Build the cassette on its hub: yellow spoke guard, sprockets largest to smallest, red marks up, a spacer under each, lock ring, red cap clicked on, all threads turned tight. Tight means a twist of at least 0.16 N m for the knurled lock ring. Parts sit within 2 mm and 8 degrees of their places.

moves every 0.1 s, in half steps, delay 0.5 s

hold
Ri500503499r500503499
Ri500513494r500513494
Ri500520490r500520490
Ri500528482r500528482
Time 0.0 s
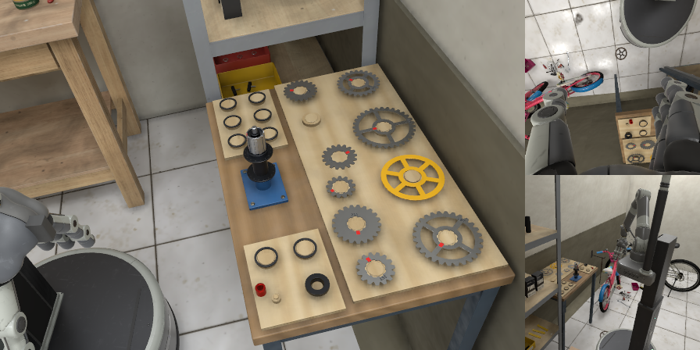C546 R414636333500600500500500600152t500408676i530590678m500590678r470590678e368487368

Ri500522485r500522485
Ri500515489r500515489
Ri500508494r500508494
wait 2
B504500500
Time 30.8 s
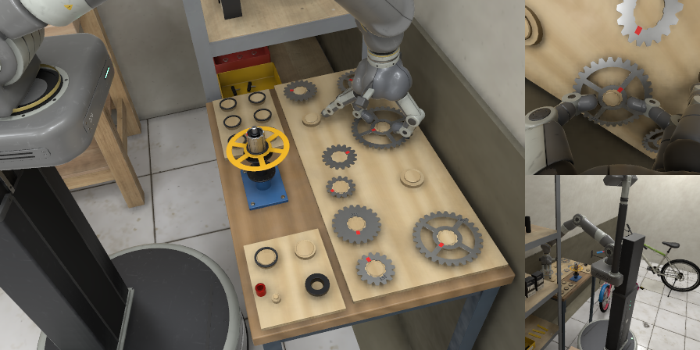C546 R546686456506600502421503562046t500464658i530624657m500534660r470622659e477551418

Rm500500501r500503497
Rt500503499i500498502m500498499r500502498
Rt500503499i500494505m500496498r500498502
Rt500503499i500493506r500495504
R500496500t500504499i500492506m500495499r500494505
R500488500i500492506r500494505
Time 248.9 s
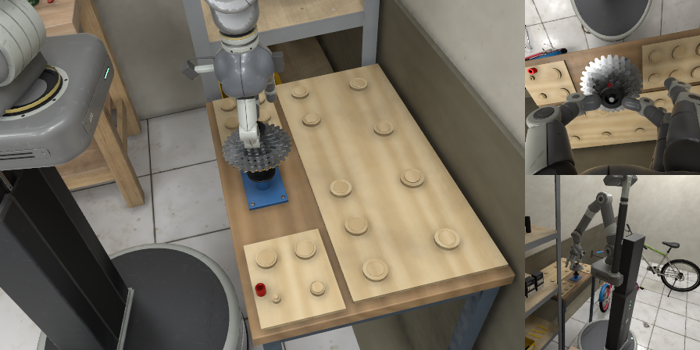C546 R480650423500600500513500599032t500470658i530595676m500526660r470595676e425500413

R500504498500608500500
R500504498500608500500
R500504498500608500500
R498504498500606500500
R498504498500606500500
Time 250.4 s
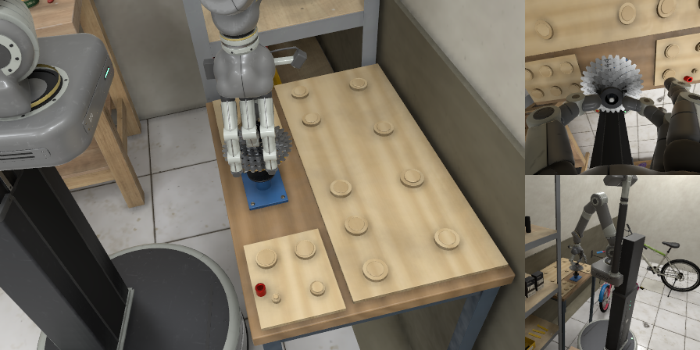C546 R480650422500600500488500401032t500470658i530595676m500525660r470595676e424500430

R500504502500606500500t500505498m500492497
R500504500500584500500t500501499m500497499e501514544
R500502500500558500500t500499500m500501500
R500502500498530500500t500497500m500502500
Rm500503500
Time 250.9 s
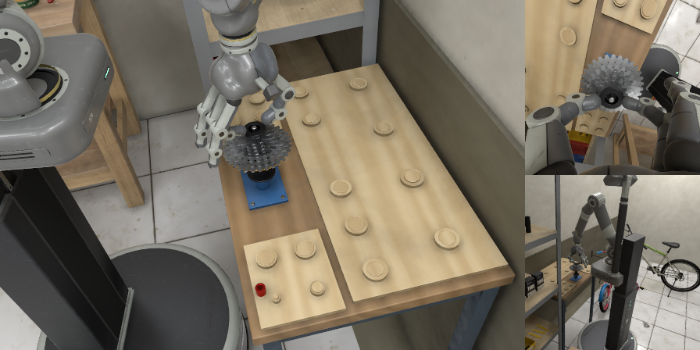C546 R480650422500600500407500464032t500470658i530595676m500525660r470595676e424501438

R500502500500500500500t500498500
Rt500500501i500507497m500503500r500507497
Rt500501500i500516491r500517491
R500498498500492500500i500517491m500501500r500520488
R500500498500466500500i500516490r500519487
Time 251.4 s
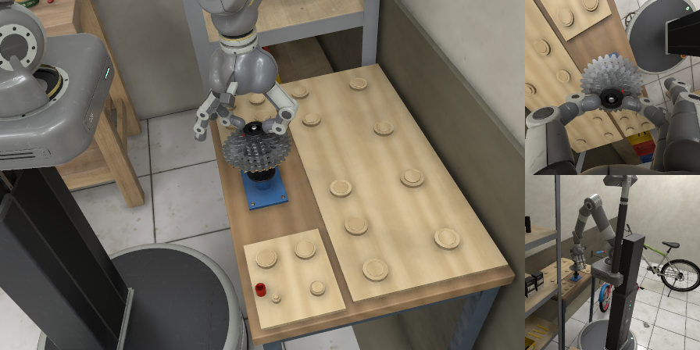C546 R479651423500600500405500531033t500469658i530595676m500526660r470595676e423504447

R500500498500436500500i500514490r500515489
R500500498500410500500i500512491r500510492
R500500500500394500500i500509493r500506495
R500500500500390500500
R500498500500390502500
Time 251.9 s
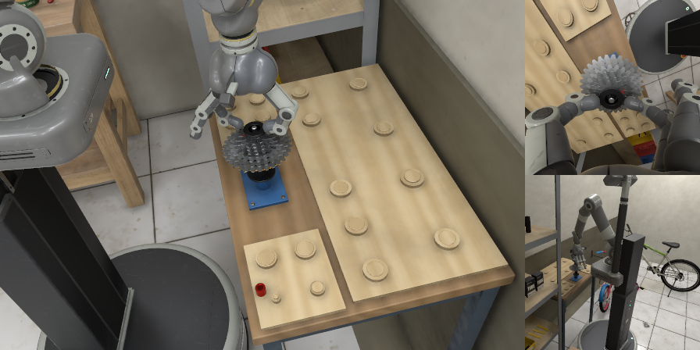C546 R479651422500600500404500529038t500468658i530607669m500529660r470608669e423504447

R500500498500390502500r500501499
R502500498502388500500
R502500500502388500500
R500500500500390500500
R500500500500390500500
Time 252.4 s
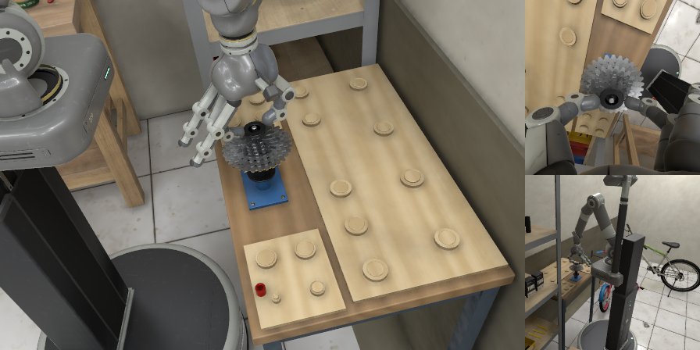C546 R480651422500600500416500445037t500468658i530624657m500529660r470623658e424501438

R500498500500390500500
R502498500500392500500
R500500500500394502500
R500500500500396502500
R502500500502396500500
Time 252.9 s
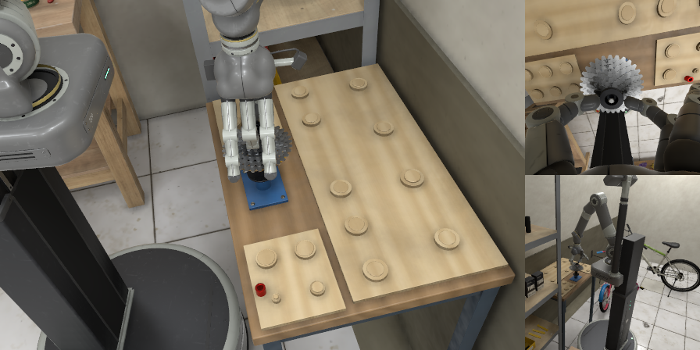C546 R480651422500600500510500400037t500468658i530625657m500529660r470624657e424500430

R500500502502394500500
R500500502500394500500
R500500500500396500500
R500500500500396502500
R498500500500394502500
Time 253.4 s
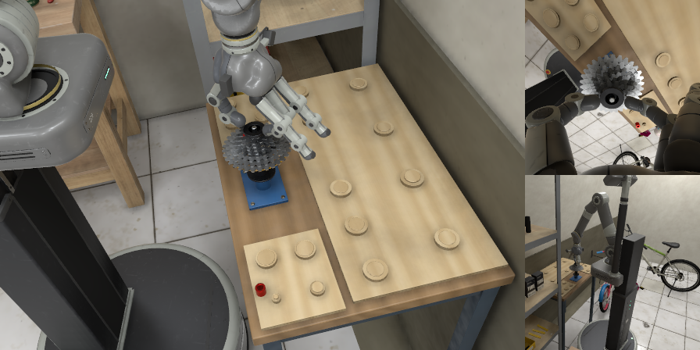C546 R480651422500600499591500459037t500468658i530625657m500529660r470624657e425500424

R500500500500394500500
R498500500500394500500
R498500500500396500500
R500500500500396500500
R500500500500394500500
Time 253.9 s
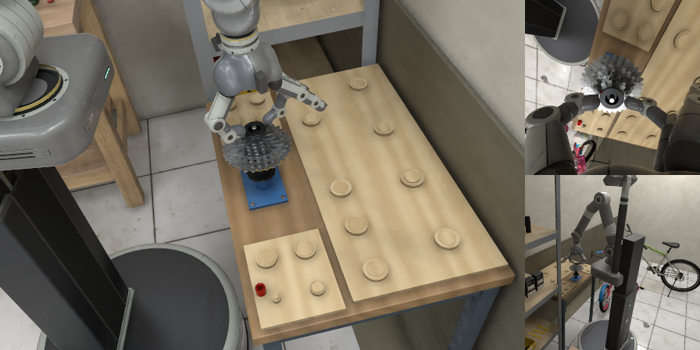C546 R480651422500600500582500558037t500468658i530625657m500529660r470624657e425500418

R498500500500394502500
R498500500500396502500
R500500500500396500500
R500500498500394500500
R500500498500402500500t500505500m500495500
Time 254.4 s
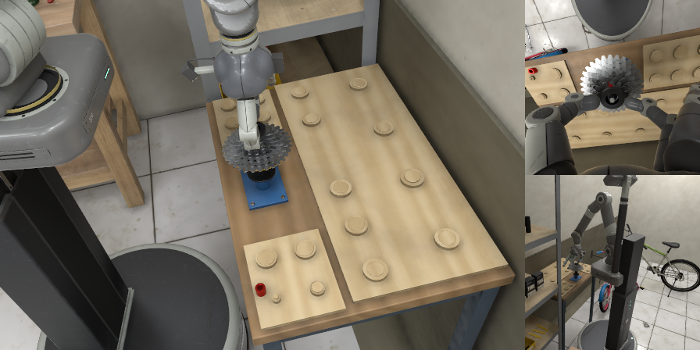C546 R480651423500600500492501600037t500468658i530625657m500529660r470624657e425500412

R500500500502424500500
R500500500500450500500m500495500
R498500500500476500500t500499500m500499499
Rt500502499i500498501m500495498r500497503
Rt500504497i500494505m500492496r500493506
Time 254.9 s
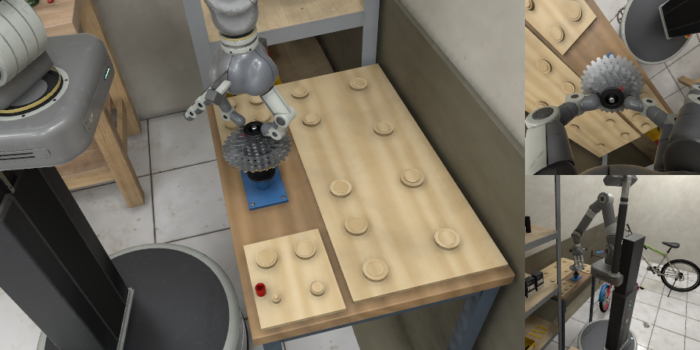C546 R480651422500600499410500544037t500468658i530625657m500529660r470624657e425501406

Rt500506497i500492507m500491496r500493506
R500500500500510500500t500507497i500492506m500490496r500492506
R500500500500538500500i500492506r500492506
R500500500500566500500i500492506r500492506
R500500500500588500500i500492505r500492505
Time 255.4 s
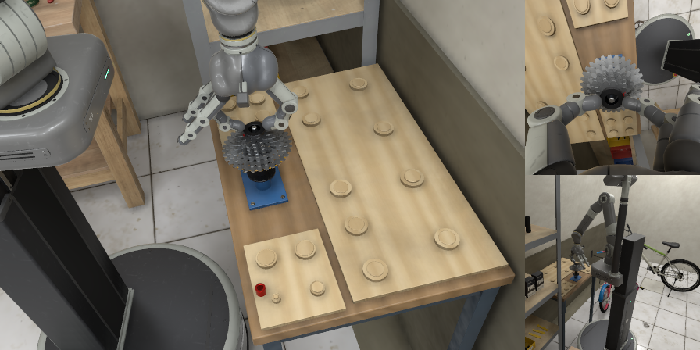C546 R479651422500600500400500503031t500470658i530624658m500525660r470624657e425501403

R500502500500602500500i500492505r500492505
R502502500500606500500i500493504r500492505
R502500500500606500500i500493504r500492505
R502500500500606500500i500493504r500492505
R502502500500606500500
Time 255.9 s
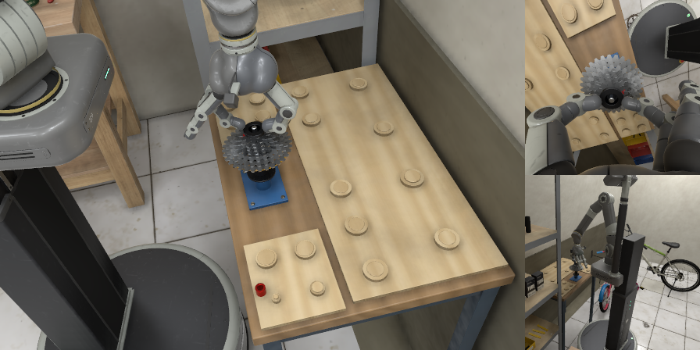C546 R479651422500600500405500531031t500470658i530613667m500525660r470613666e425501405

R502502498500606500500
R502500498500606500500i500497501r500499500
R500500498500606500500
R500502498500606500500
R500502498500606500500i500497501r500498501
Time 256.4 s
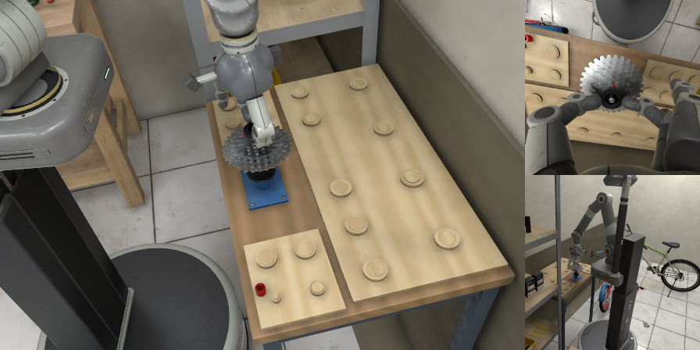C546 R480651423500600500476500597031t500471658i530602673m500525660r470601674e425500411

R500502498500606500500
R500502498500606500500
R500502498500606500500
R500502498500606500500
R500502498500606500500
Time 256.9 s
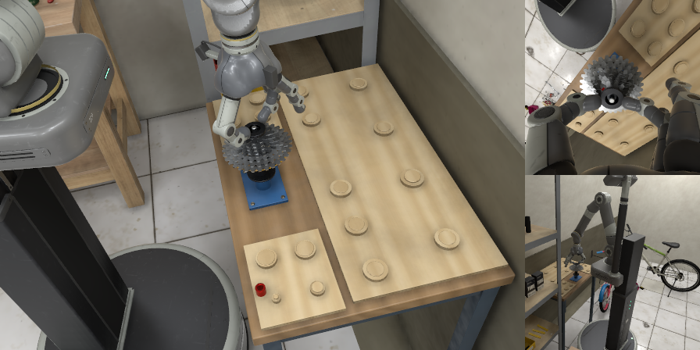C546 R480651423500600500571500570031t500471658i530597675m500525660r470598675e425500417

R500502498500606500500
R498502498500606500500
R498502498500606500500
R498502498500608500500
R498502500500610502500
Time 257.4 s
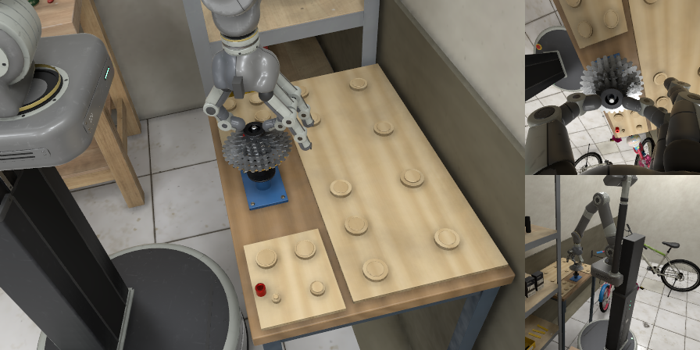C546 R480651422500600500597500474031t500471658i530595676m500525660r470596676e425500422

R498502500500610502500e500504536
R498502500498610500500
R498502500498612500500
R498502500500612500500
R498502500500610500500
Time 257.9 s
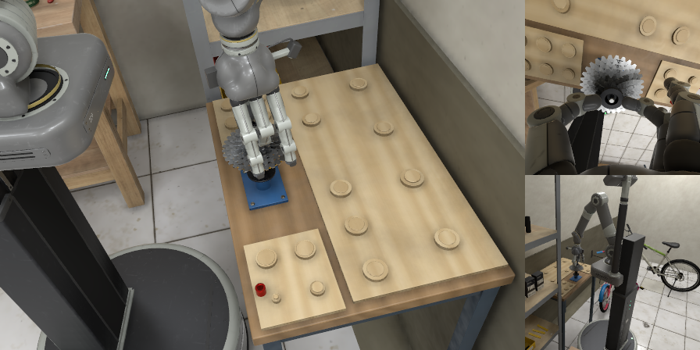C546 R480651422500600500526500403031t500470658i530595676m500525660r470596676e424500428

R500502500500610500500
R500502500500612500500
R500502500500602500500t500504499m500494498
R500502500500576500500t500501500m500499500
R500502500500548502500t500499500m500501500
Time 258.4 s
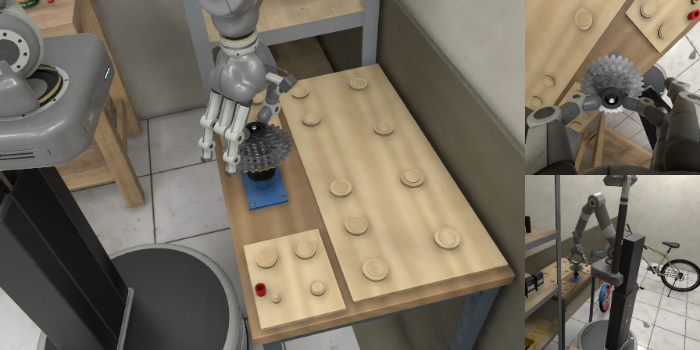C546 R480651422500600500427500432031t500470658i530595676m500525660r470596676e424501437

R500502500500522502500t500497500m500503500
hold
hold
Rt500499500i500511494m500502500r500511494
R500500500500488500500i500517491r500517490
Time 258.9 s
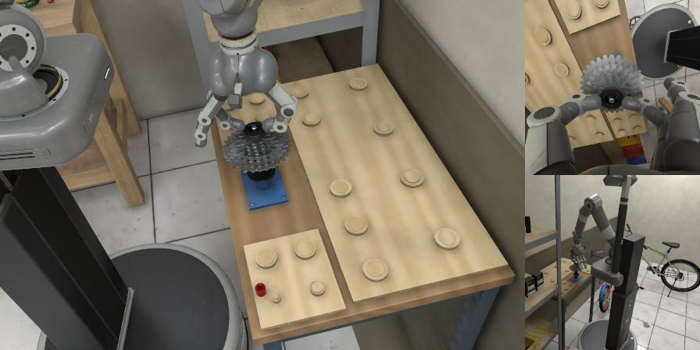C546 R480651422500600500402500521031t500470658i530595676m500525660r470596676e423504447

R500500500500460500500t500501500i500517491r500521487
R500500500500430500500i500516489r500516489
R500498498500406500500i500514489r500513490
R500498498500392500500i500512491r500508493
R500500498500390500500
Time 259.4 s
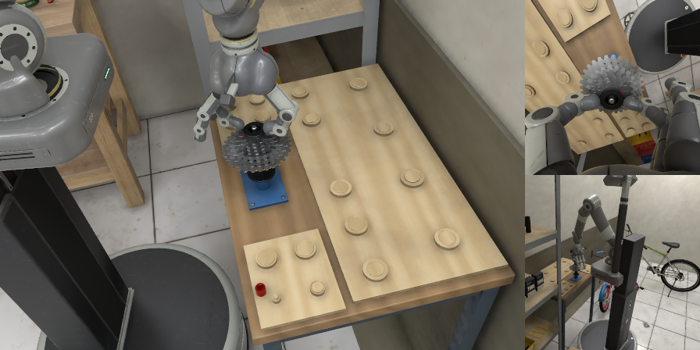C546 R480651422500600500405500530037t500468658i530599674m500528660r470600674e424505449

R500500498500390500500r500503497
R500500500502388500500i500501499
R502500500502388500500
R502500498500390500500
R500500500500390500500
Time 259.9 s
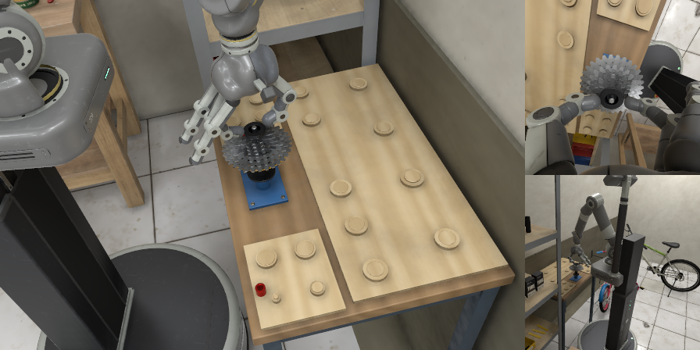C546 R480651422500600499413499451037t500469658i530623658m500529660r470622659e424502441

R500498500500390500500
R500498500500390500500
R500500500500392502500
R500500500500396502500
R502500500502396500500
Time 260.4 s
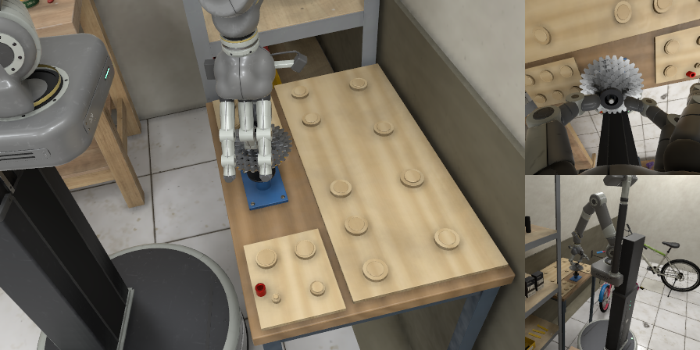C546 R480651422500600500503500400037t500469658i530625657m500529660r470624657e425501432

R500500500502394500500
R500500500500394500500
R500500502500396500500
R500500502500396500500
R500500500500394500500
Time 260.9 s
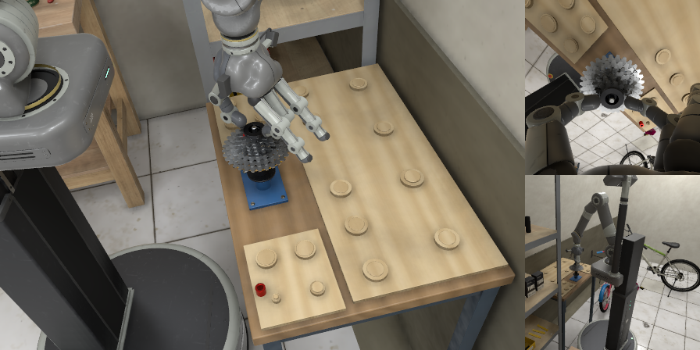C546 R480651422500600500589500454037t500469658i530625657m500529660r470625657e425500425

R498500500500394502500
R498500500500396502500
R500500500500396500500
R500500500500394500500
R498500500500394500500
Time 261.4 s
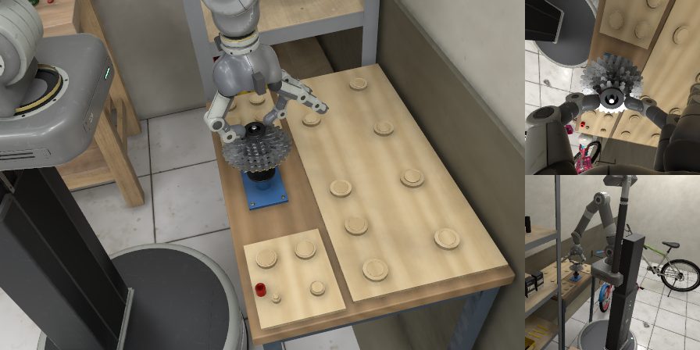C546 R480651423500600500585500553037t500469658i530625657m500529660r470625657e425500419

R498500500500396500500
R500500500500396500500
R500500500500394500500
R500500498500394502500
R498500498500396502500
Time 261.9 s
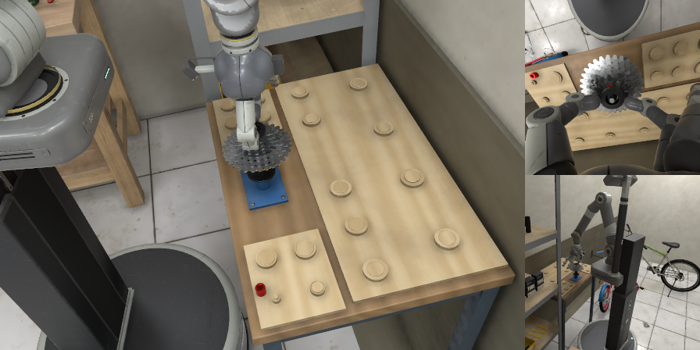C546 R480651423500600500498500600037t500469658i530625657m500529660r470625657e425500413

R500500500500406500500t500505500m500495500
R500500500500428500500
R500500500500454500500m500495500
Rt500500499m500499499
Rt500502498i500496503m500495498r500497503
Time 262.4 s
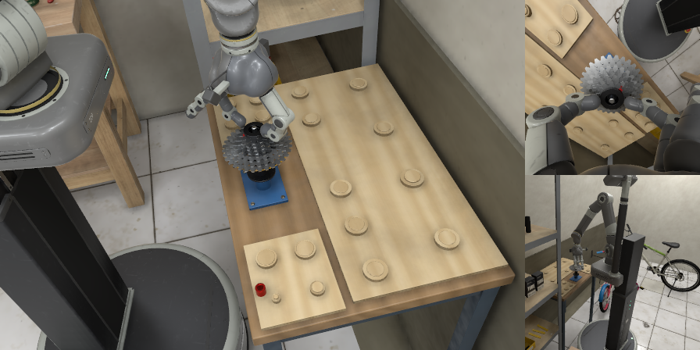C546 R480651422500600499413500550037t500469658i530625657m500529660r470625657e426501407

R498502500500500500500t500505497i500493506m500492496r500494505
Rt500506497i500493506m500491496r500493506
R500500500t500507497i500492506r500492506
R500500500500516500500i500492506r500492506
R500500500500544500500i500492506r500492506
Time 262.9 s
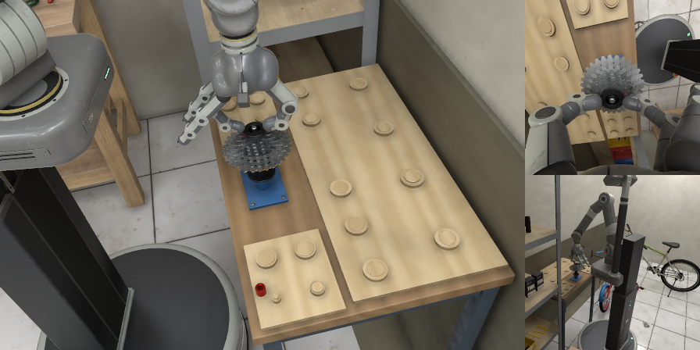C546 R480651422500600499400500504032t500470659i530625657m500526660r470624657e426501403

R500500500500572500500i500492505m500490496r500492505
R500500502500592500500i500492505r500492505
R500500502500602500500i500492505r500492505
R500500500500606500500i500492505r500492505
R502500500500606500500i500492505r500492505
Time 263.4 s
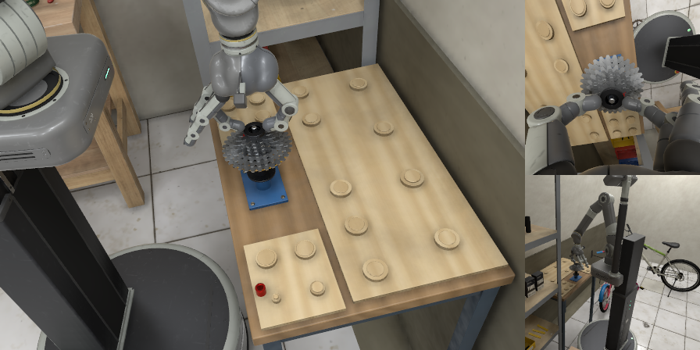C546 R480651422500600500401500513032t500470658i530614666m500526660r470614665e426501403

R502500500500606500500i500494503r500492504
R502500500500606500500
R502500500500606500500
R502500500500606498500i500498501r500497501
R502500498500606498500
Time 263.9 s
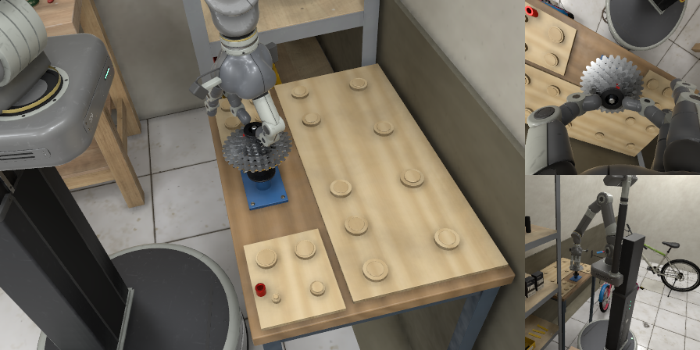C546 R480651423500600500451500587032t500470658i530602673m500526660r470603672e426500409

R502500498500604500500
R502500498500606502500
R502500498500606500500
R500500498500606500500
R500500498500606500500
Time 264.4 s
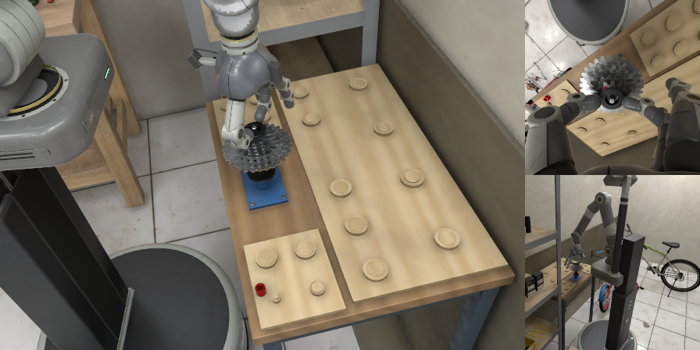C546 R480651423500600500551500586032t500470658i530597676m500526660r470595676e425500415

R500500498500604500500
R500500498498606500500
R498500498498608500500
R498500498500608500500
R498500498500610500500
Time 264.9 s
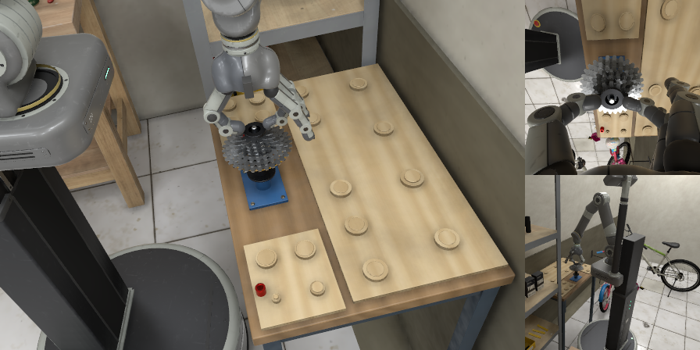C546 R480651423500600500600500500032t500470658i530596676m500526660r470594676e425500420

R498500498500612500500
R498500500500612500500
R498500500500612500500
R498500500498610500500
R498500500498610500500
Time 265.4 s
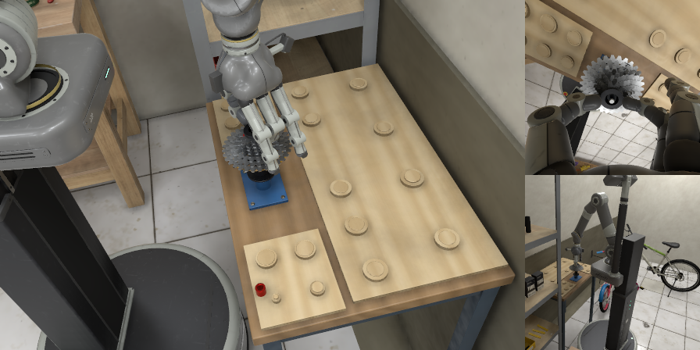C546 R480651422500600500550500414032t500470658i530596676m500526660r470594676e425500426

R498500500500612500500
R498500500500612500500e499508542
R498500502500610500500
R500502502498610500500m500491497
R500500502500594500500t500503499m500496499
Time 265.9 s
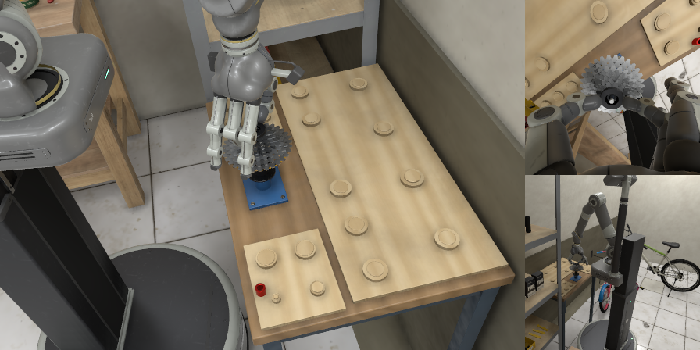C546 R480651422500600500447500415031t500470658i530596676m500526660r470594676e425501433

R500500500500568500500t500499500m500499500
R500500500500540500500t500498500m500502500
Rt500497500m500503500
hold
Rt500499500i500513493m500502500r500514493
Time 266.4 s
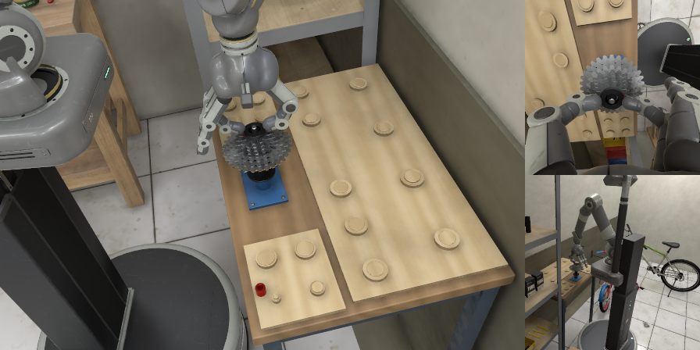C546 R480651422500600500400500506032t500470658i530596676m500526660r470594676e424503444

Ri500520488r500520489
R500500500500480500500i500520487m500501500r500522487
R500500500500450500500i500515490r500516489
R500500498500422500500i500511491r500512491
R500500498500402500500t500501500i500508494r500508494
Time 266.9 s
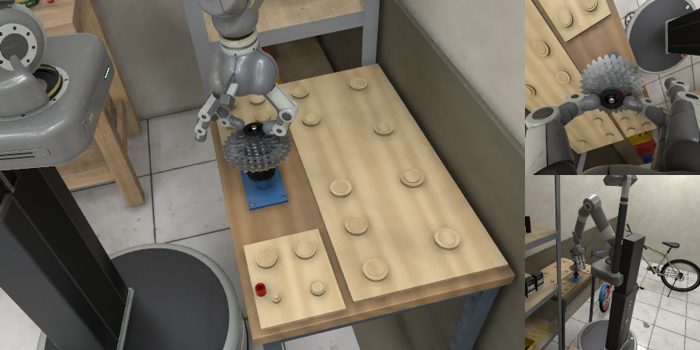C546 R480651422500600500405500531036t500468658i530596676m500528660r470594676e424504449

R500500498500392500500i500505496r500505496
R500500498500388500500
R500500500500388500500i500501499
R500500500500390500500
R500500500500390500500
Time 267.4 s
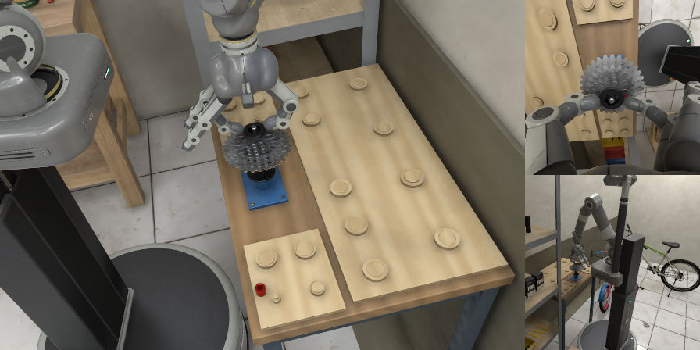C546 R480651422500600500401500486037t500468658i530620661m500529660r470621660e424503444

R502498498500390500500i500502498
R502498498500390502500
R502500500500390502500
R500500500502390500500
R500500500502388500500
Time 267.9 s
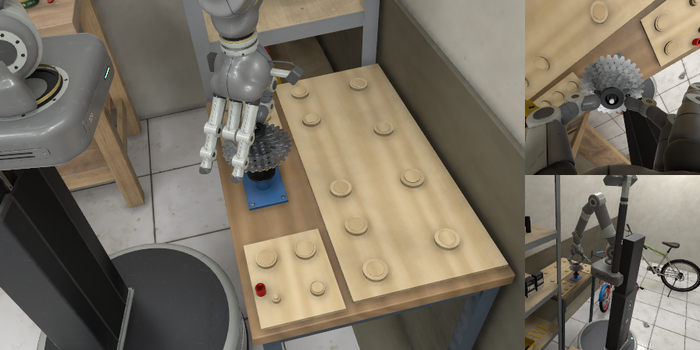C546 R480651422500600500467500406036t500469658i530623659m500529660r470624657e425501434

R500500500500390500500
R500500502500394500500
R500500502500396500500
R500500500500394502500
R500500500500394502500
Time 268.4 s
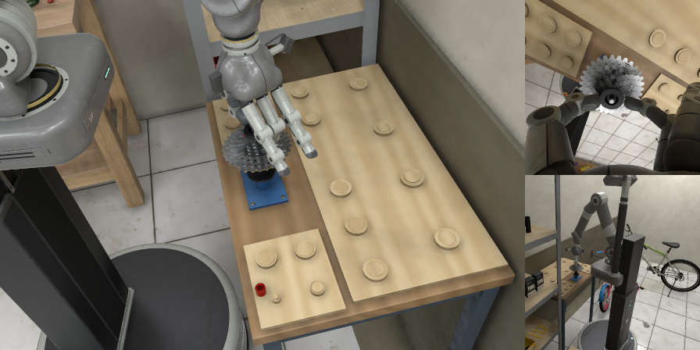C546 R480651422500600500559500420036t500469658i530623659m500529660r470624657e425500427

R500500500500396500500
R498500500500396500500
R498500500500394500500
R500500500500394500500
R500500500500394502500
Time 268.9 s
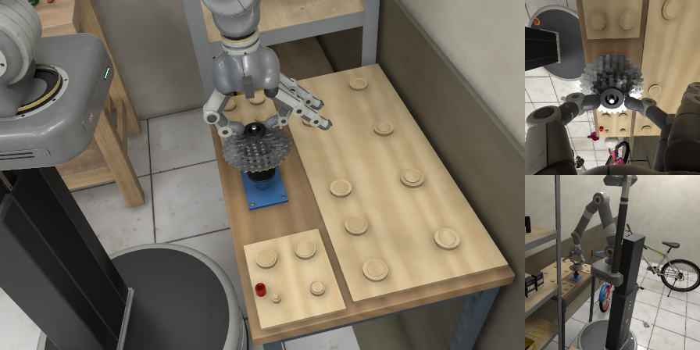C546 R480651422500600500597500522036t500469658i530623659m500529660r470624657e425500421

R498500500500396502500
R498500500500396500500
R498500500500394500500
R500500500500394500500
R500500500500394500500
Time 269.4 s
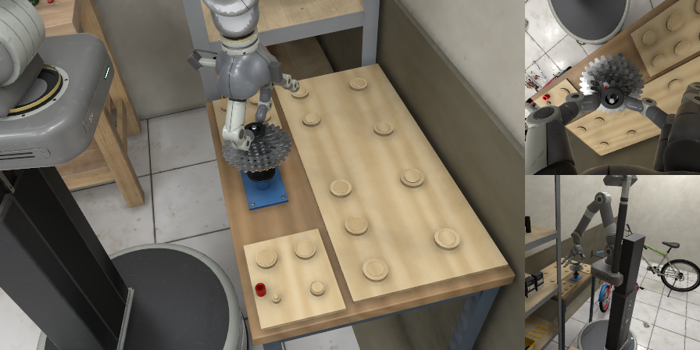C546 R480651423500600500531500595036t500469658i530623659m500529660r470624657e425500415

R500500498500394500500
R500500498500396500500t500503500i500502498m500498500
R500500500500416502500t500505500m500495500
R500500500500440502500
R500500500500466500500t500500499m500495500
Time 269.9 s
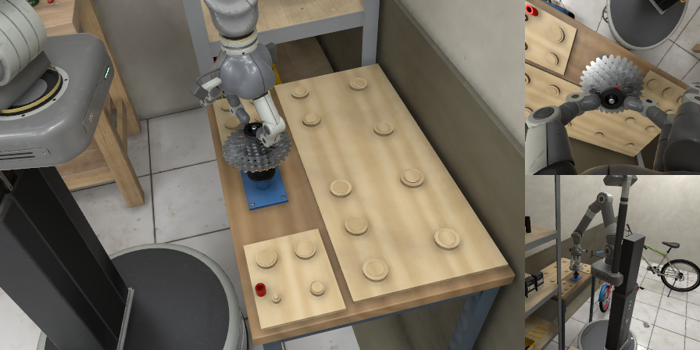C546 R480651423500600499434501575036t500469658i530623659m500529660r470624657e426500409

Rt500503498i500502498m500494498r500499500
Rt500508496i500499501m500487494r500496503
R500500500500500500500i500496503r500493506
Rt500510496i500495504m500487494r500492506
R500500500500502500500i500495504m500486494r500492506
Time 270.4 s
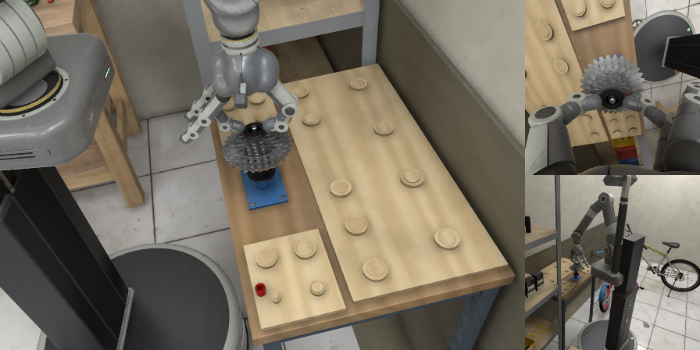C546 R480651422500600499400500506032t500471659i530622660m500527660r470624657e426501403

R500500500500524500500t500511495i500493505m500485493r500492506
R500500500500554500500m500484493r500492505
R500500500500580500500t500512494i500495504m500483492r500492505
R500500500500598500500i500494504r500492505
R500500500500606500500t500513494m500482491r500492505
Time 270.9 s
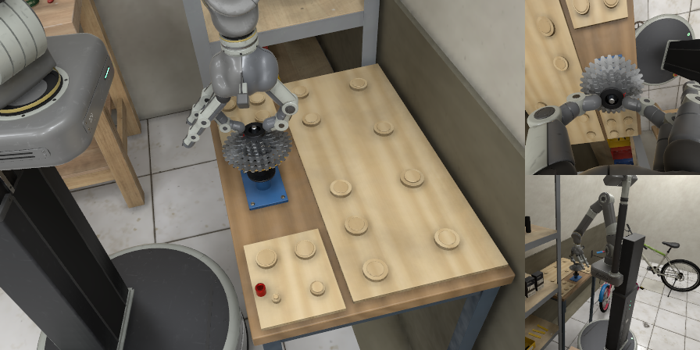C546 R480651422500600499400500504032t500470659i530617663m500526660r470617663e426501402

R500500500500608500500i500498501m500481491r500492504
R500500500500608500500i500497501m500480490r500494503
R502502500500606500500t500514493i500496502r500495502
R502502500500606500500i500494503m500479489r500497502
R502500500500608498500i500493504r500497502
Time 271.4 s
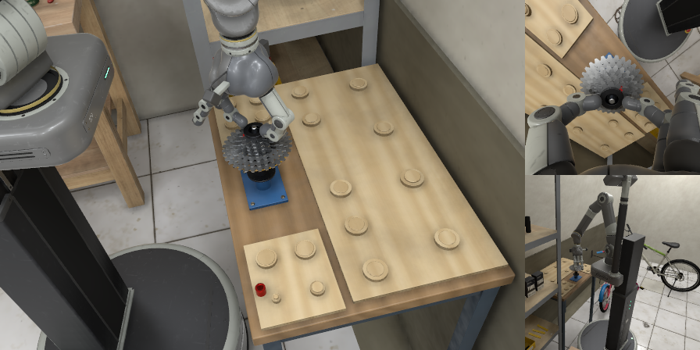C546 R480651423500600500425500566032t500470659i530609669m500526660r470606671e426501406

R502500500500608498500
R502502498500606500500i500495502m500479490r500498501
R502502498500606500500
R500500498500606500500
R500500498500606500500i500498501r500499500
